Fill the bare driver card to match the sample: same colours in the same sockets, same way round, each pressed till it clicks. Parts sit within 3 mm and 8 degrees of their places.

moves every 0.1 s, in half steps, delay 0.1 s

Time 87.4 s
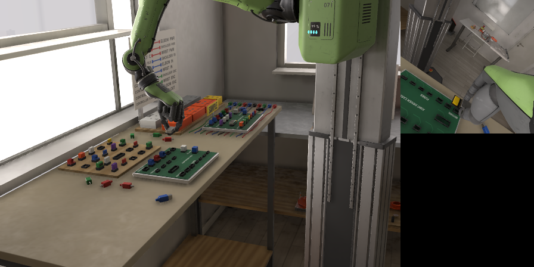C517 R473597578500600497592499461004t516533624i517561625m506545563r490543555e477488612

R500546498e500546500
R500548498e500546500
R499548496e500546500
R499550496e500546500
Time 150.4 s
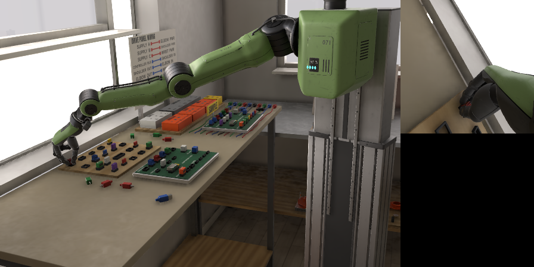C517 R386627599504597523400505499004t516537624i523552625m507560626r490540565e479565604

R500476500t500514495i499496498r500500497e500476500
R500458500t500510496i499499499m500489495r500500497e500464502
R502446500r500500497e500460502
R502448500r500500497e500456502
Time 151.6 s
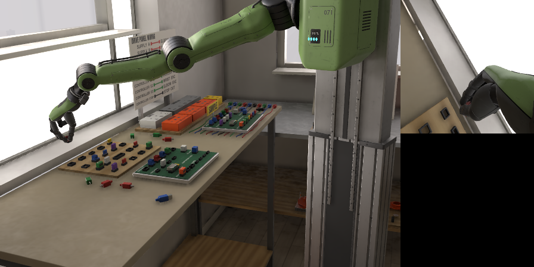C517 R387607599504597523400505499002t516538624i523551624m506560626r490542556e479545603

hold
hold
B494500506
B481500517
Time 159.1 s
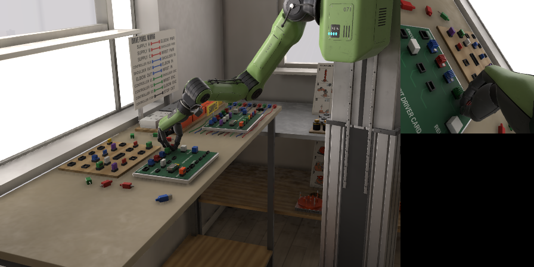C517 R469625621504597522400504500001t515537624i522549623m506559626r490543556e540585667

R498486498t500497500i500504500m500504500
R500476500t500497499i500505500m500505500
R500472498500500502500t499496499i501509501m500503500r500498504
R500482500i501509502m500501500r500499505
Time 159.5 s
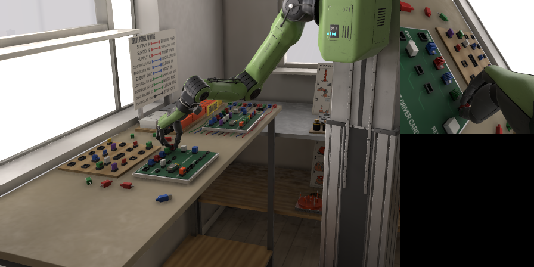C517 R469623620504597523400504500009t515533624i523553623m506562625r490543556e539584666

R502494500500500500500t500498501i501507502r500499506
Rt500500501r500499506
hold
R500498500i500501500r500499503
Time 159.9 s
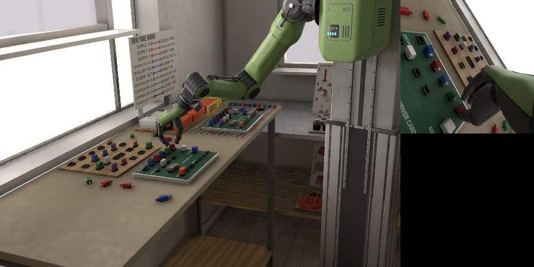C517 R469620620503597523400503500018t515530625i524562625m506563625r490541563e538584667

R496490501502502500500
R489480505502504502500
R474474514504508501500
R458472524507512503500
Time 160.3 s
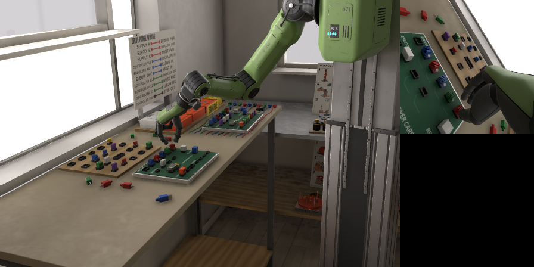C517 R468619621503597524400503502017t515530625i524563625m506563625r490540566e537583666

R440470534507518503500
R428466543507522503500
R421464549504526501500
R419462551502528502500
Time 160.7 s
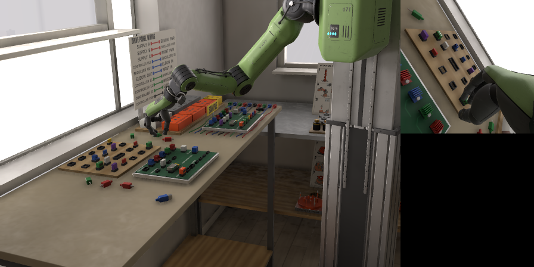C517 R457613627505596528401502514017t515530625i524563625m506563625r490540566e529578664

R423464550500526502500
R432466546499522504500
R445472539497518505500
R460478530497514503500
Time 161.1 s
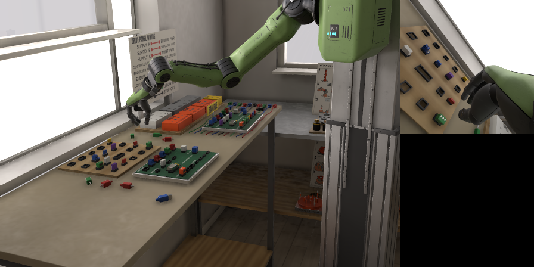C517 R441605637510596527405501532017t515530625i524563625m506563625r490540566e519570660

R472484521498510502500
R482490512498506502500
R493496506
hold
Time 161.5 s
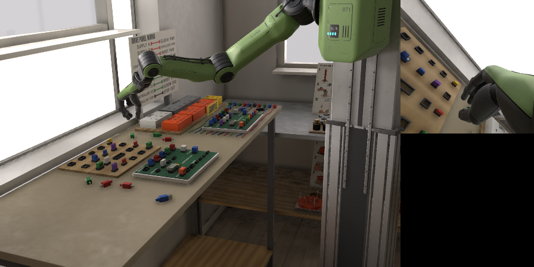C517 R434602641510596525408500539017t515530625i524563625m506563625r490540566e515566658

hold
hold
R500504500
R500516500e500516500
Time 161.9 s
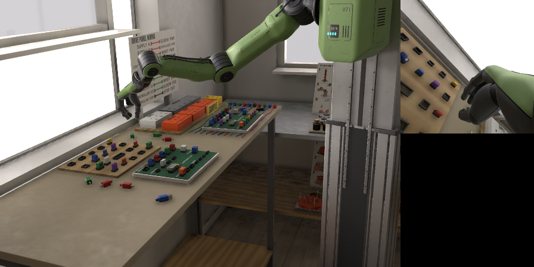C517 R434602642510596525408500539017t515530625i524563625m506563625r490540566e515565658

R500532500e500534500
R502548500e500546500
R500554498e502548500
R500552498e502548498
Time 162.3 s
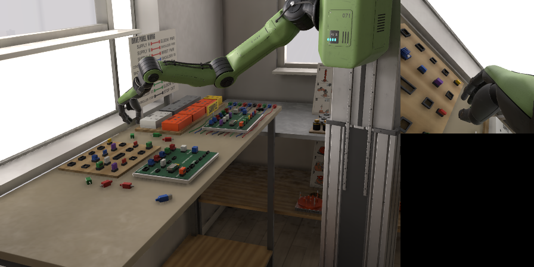C517 R434608642510596525408500539017t515530625i524563625m506563625r490540566e516571658

R500550500e500548498
R500546500e500546500
R500542500e500544500
R500528500e498538500
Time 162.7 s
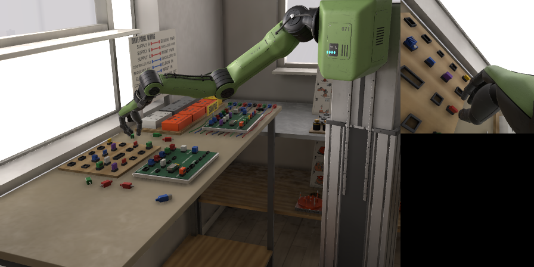C517 R434619642510596524408500539017t515530625i524563625m506563625r490540566e516581658

hold
hold
hold
hold
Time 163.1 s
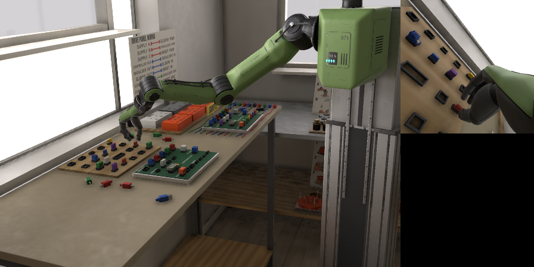C517 R434622642510596525408499539017t515530625i524563625m506563625r490540566e515586658

hold
R502514500500498500500
R504526499500496500500
R504526499
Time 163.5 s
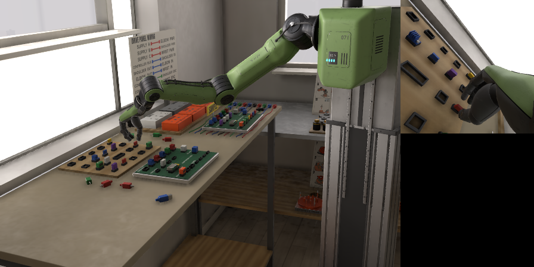C517 R434623642510596525408499539017t515530625i524563625m506563625r490540566e516586658

R502516500
hold
hold
hold
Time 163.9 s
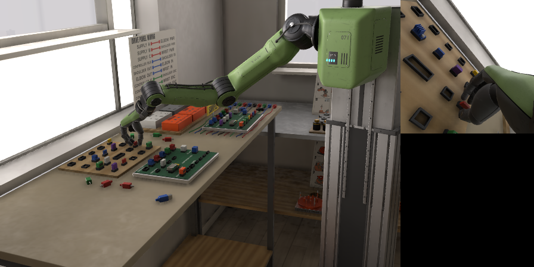C517 R434627642510596525407500538017t515530625i524563625m506563625r490540566e517588658

Rt500506500i500496500m500495500
R500498498500500498500
Rt500506500i500495500m500495500
Rt500506500i500495500m500495500
Rt500506500i500495500m500495500
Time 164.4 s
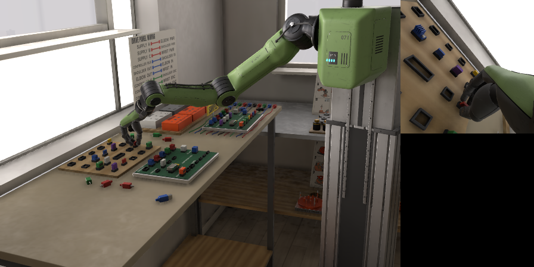C517 R434627642510596525407500538007t515536625i524559625m506558625r490540566e516587658

R502498502t500506500i500495500m500494500
R502494502t500506498i499498499m500498499
R500490500t501513495i498495498m500496497r500500498
R500484500500500500500t502519492i498493496m499493495r500500497
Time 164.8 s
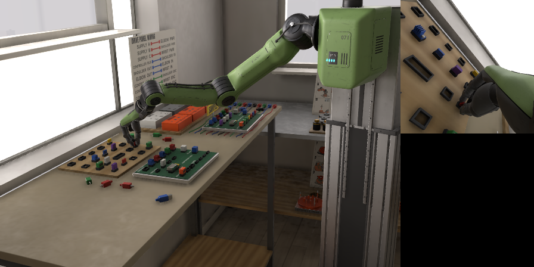C517 R434626642510596525407500538002t515538626i524556626m506555627r490540566e516587658

R500480500500500502500i498491496m499491495r500500497
R502478500501496506500t502518493i498490496m499490495r500500497
R504476499504490509500r500500497
R511470495507484515500r500500497
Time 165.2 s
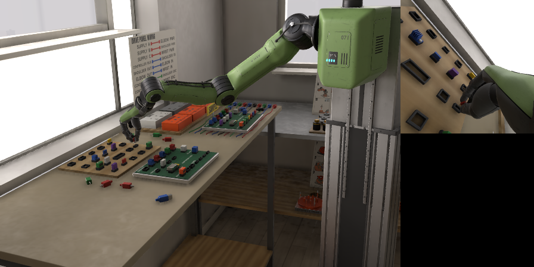C517 R434623642508596526407498537000t515541624i523556625m506556625r490540562e516587659

R519468492508476519500
R533476484513466520500r500501497
R545486480515456519500
R548494477516450517500
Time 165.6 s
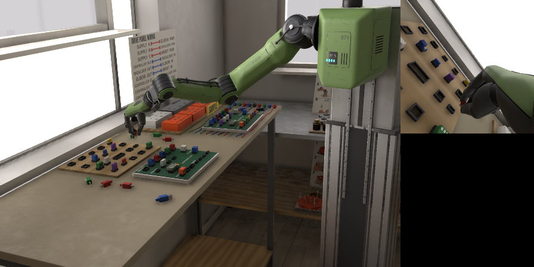C517 R437617640492595532403485521000t515540625i523556625m505555625r490540559e520588669

R545500480518450514500r500501499
R541502481517450513500
R538504479517448511500
R538504479518448508500m500491496r500501499
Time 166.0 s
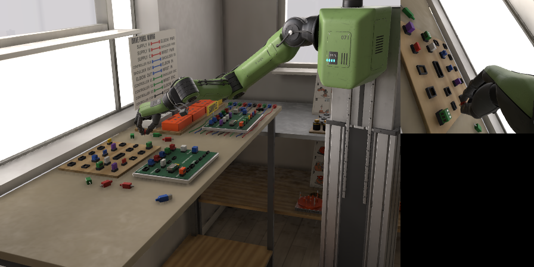C517 R446616637469588536405473483000t515540625i523556625m505555625r490542557e527586684

R540506479520448508500
R538506479522450505500
R536506479521450503500
R532506478521450503500
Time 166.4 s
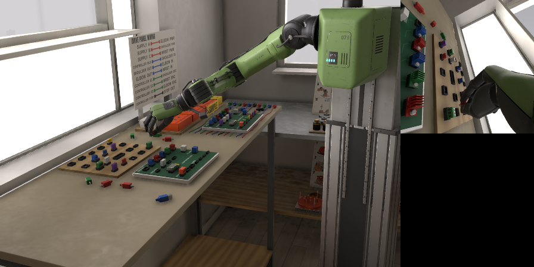C517 R453616633451580533420473446000t515540625i523556625m506555626r490543556e529577696

R530506477521448501500
R527504473519448502500
R526504470518448500500
R521502467516448498500
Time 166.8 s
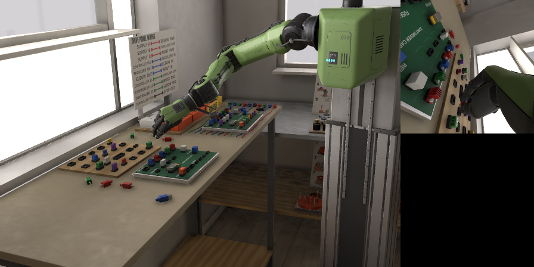C517 R458616627438575525446482418000t515540625i523556625m506555626r490543556e526563702

R518502463514446497500
R515500460509446496500
R517498457507446494500
R520498461502448491500
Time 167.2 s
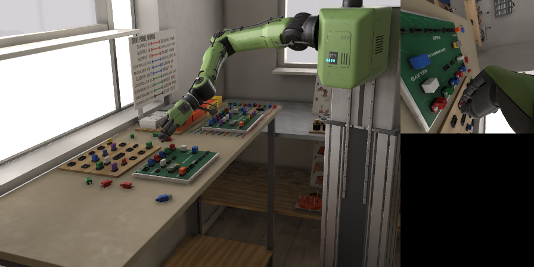C517 R462616619433573507481492402000t515540625i523556625m506555626r490543556e520547701

R523500466500450490500
R525500474499452486500
R528498479498452484500
R534498486498454484500
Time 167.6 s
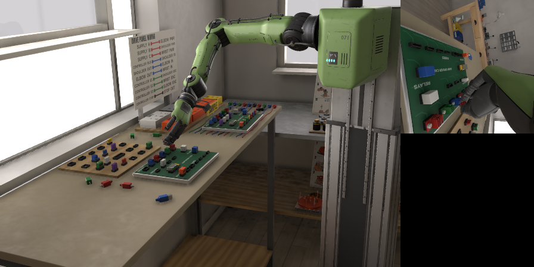C517 R467616611439578484516493402000t515540625i523556625m506555626r490543556e515537697

R538498494498456482500
R542498503499456480500
R547498510501454479500
R553498515505452478500t501518493i499491497
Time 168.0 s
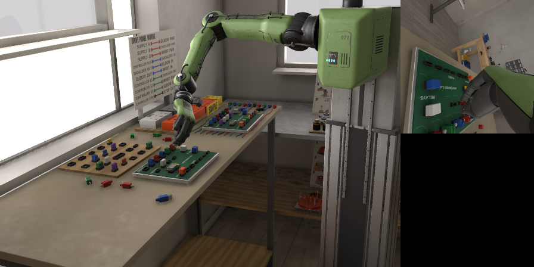C517 R475616609458584466546488412000t515540625i523556625m506555626r490543556e512531692

R556496520508450480500
R558496520512448481500
R559496517514450482500
R555498506516454488500
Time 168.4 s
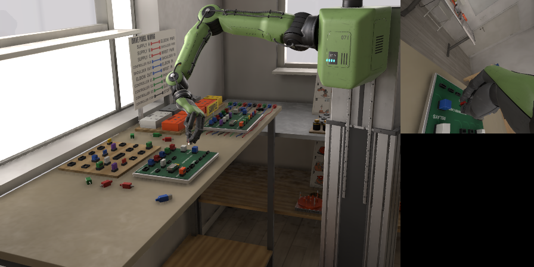C517 R487616612483590460572483432000t515540625i524556625m506556626r490543556e508524684

R546500496518458496500
R537504490516464500500
R526506488513474503500
R515506493509484504500
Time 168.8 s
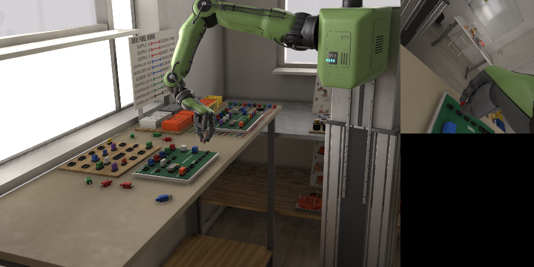C517 R497616613498595468588487455000t515540625i524556625m506556626r490543556e503516669

R507506496505490503500
R504504499502494502500
hold
hold
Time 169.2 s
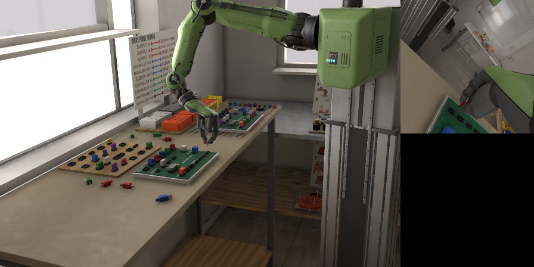C517 R500618612499596472592490462000t515540625i524556625m506556626r490543556e502514663

hold
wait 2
R500508500e500508500
R500520500e500520500
R500526498e500526500
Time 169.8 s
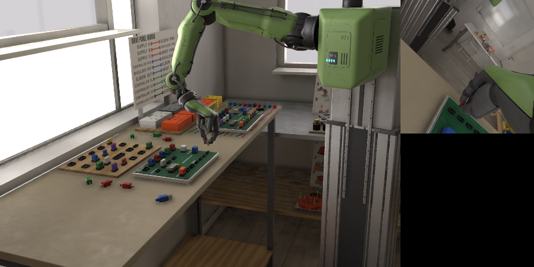C517 R500618612499596472592490462000t515540625i524556625m506556626r490543556e502515663

R500518498e500518500
hold
hold
hold
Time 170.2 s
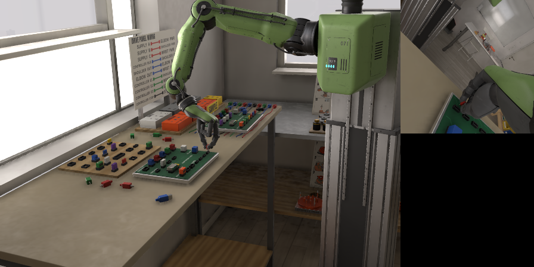C517 R499622612499596472592490462000t515540625i524556625m506556626r490543556e502518662

hold
hold
R497500503506498499500
R493500506509498496500
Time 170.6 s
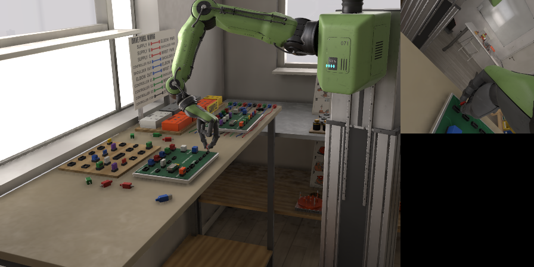C517 R500622612499596473592490462000t515540625i524556625m506556626r490543556e502518663

R495502503508498498500
R498506500
R502506502500500502500
R502504502
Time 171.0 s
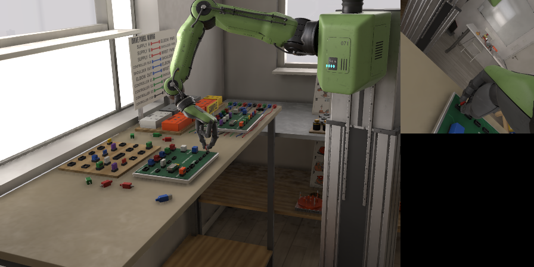C517 R499623613500597477592491463000t515540625i524556625m506556626r490543556e501518659

R500506500500500502500
R500508500501500504500t502517494m500490495
R500508500
hold
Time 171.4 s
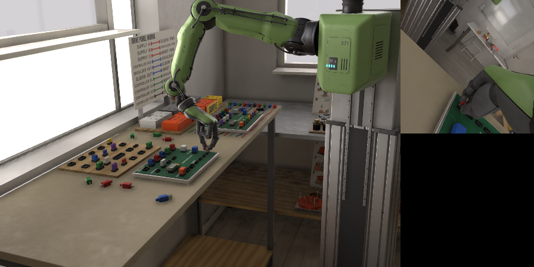C517 R499623613499597477593493463000t515540625i524556625m507555625r490543556e501518659

hold
R498510500500500502500t503522491i498490496m498488494
R497514503501500504500t503523490i497489495
R497518503501502506500
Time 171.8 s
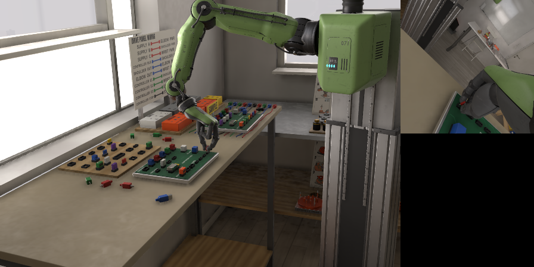C517 R499624612498597477593494463000t514540625i524555625m507555625r490543556e501518659

R497520503501502506500i498489496
R497518505t504524490
hold
hold
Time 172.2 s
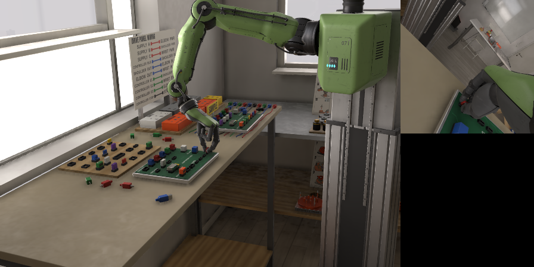C517 R499625612495597478593496463000t514541624i524556625m506556625r490543556e501518658

R498508502t501512496i498494498m500494498
R498504502502500498500t499500500i499500500m500499500
R498498502501500496500t500499500i500502500m500502500
R498492502499500494500t500498500i500503500m500503500
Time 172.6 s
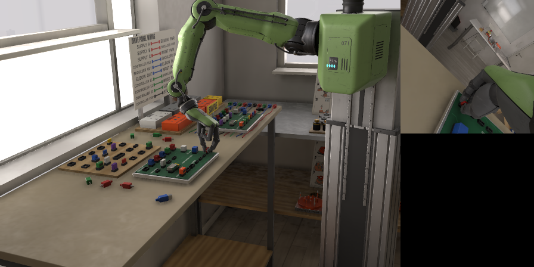C517 R499625613496597478593495463002t514540625i524557626m506556626r490543556e501518658

R498482502492504494500t500497500i500503500m500503500
R495472505488510492500t500491500i500507500m500507500r500499502
R482470512484518491500t501491500r500499505
R467474516480524492500i500503500m500504500r500499505
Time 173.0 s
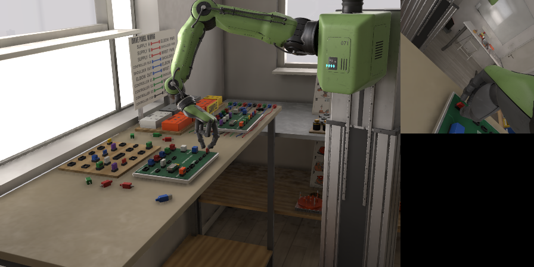C517 R498621613500596472590489459014t514534625i524563626m506563626r490542557e502519663

R447486518477534499500r500499506
R431494520477544507500r500499505
R424500517480548513500r500499504
R425506513483548514500
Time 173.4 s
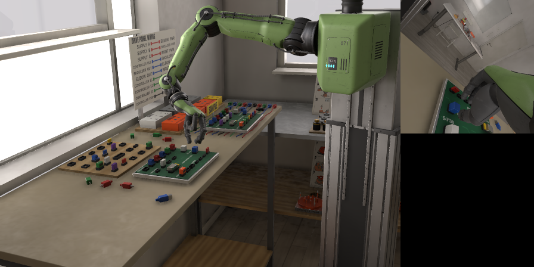C517 R486618616489590459577481439020t515529625i524564626m506565626r490541564e506526680

R424508507487550515500
R422508501489550517500
R421502497492550520500
R423498497495550522500
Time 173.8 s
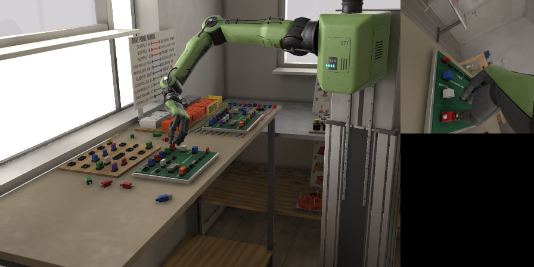C517 R469619618465584459554482418020t515529625i524564626m506565626r490540566e512535692

R430498499497550521500
R438502506498550519500
R445504510498550517500
R450502515500550516500
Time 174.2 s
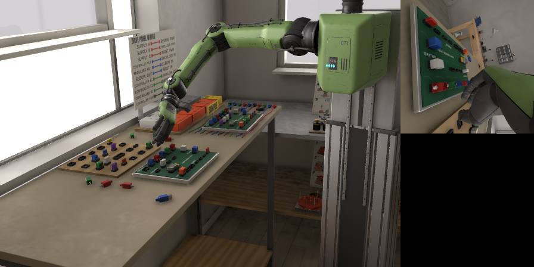C517 R454619619442577474523485404020t515529625i524564626m506565626r490540566e516542697

R455500520499552515500
R461500525496552511500
R465500528494552510500
R470500531494552508500
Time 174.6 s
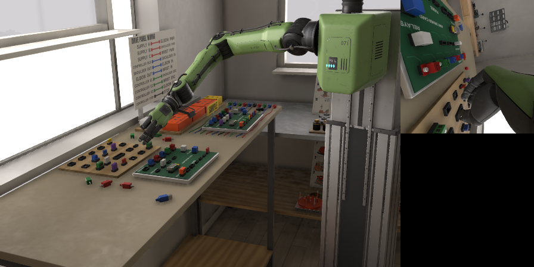C517 R445619625430571497489484402020t515529625i524564626m506565626r490540566e519551700

R475502534491554504500
R477504534488552503500
R475502532486552501500
R472498529485552499500
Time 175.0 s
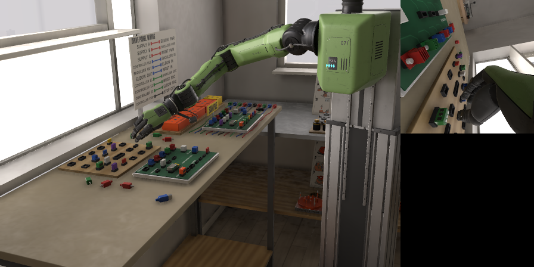C517 R439619633432571518454477414020t515529625i524564626m506565626r490540566e524563701

R469496525484550500500
R466494524483550498500
R464494522483550496500
R462494521480550494500
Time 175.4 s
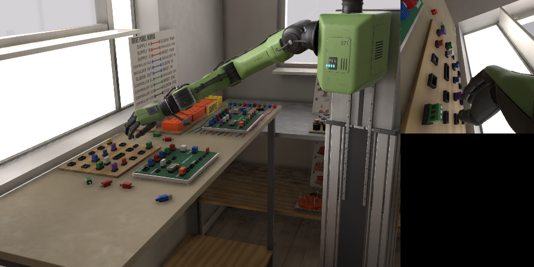C517 R434619639442575533426469440020t515529625i524564626m506565626r490540566e526577696

R459492519480550492500
R458490522479548490500
R458490522481548488500
R456490524480546486500
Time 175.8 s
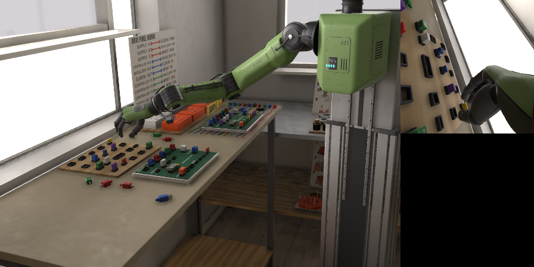C517 R426619643461584538409469474020t515529625i524564626m506565626r490540566e524588683

R456492524480546484500
R459492526478544483500
R461494527478542483500
R463496529478540483500
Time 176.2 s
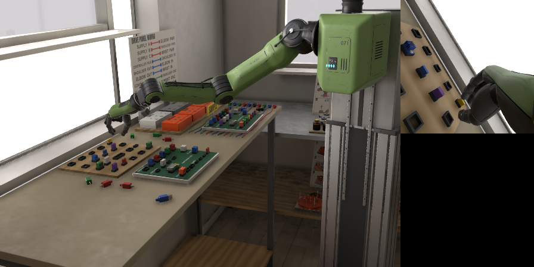C517 R418618647484593534403480510020t515529625i524564626m506565626r490540566e516587666

R463498527476534485500
R465500524477526491500
R470508521480518494500
R477514517483514496500
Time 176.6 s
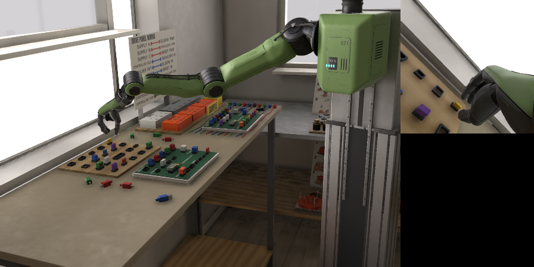C517 R411619652500598520406493533020t515529625i524564626m506565626r490540566e507578654

R486516511487510497500
R493516506491506496500
R498514500493504497500
R500508500
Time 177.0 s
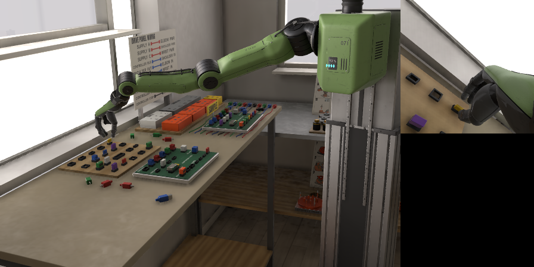C517 R409622653504599510408500540020t515529625i524564626m506565626r490540566e503570649

hold
R500500500500500500500
hold
hold
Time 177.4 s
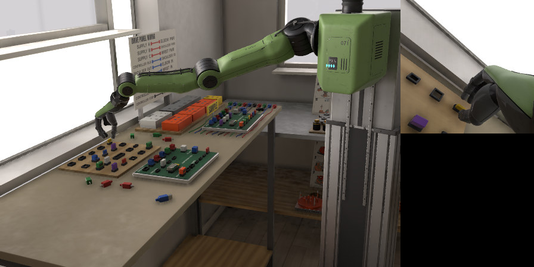C517 R409623653505599509408501540020t515529625i524564626m506565626r490540566e503569648

R500514500498502502500t500505500i500495500m500495500
R502526500497504503500t500506500i500494500m500494500
R502524502t500506500i500494500m500494500
Rt500506500i500493500m500494500
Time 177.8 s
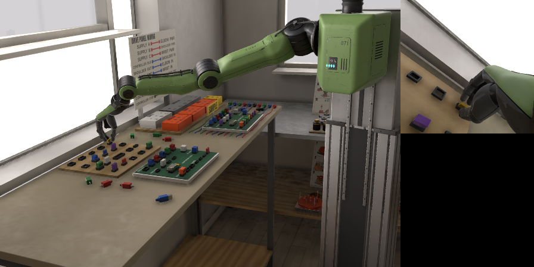C517 R409626653504600508409500542011t515534625i524559626m506560626r490540566e503570648

R500500500t500505500i500494500m500494500
Rt500505499i500493499m500494499
Ri499496499m500498499
Rt501511496i498494497m499496497r500500499
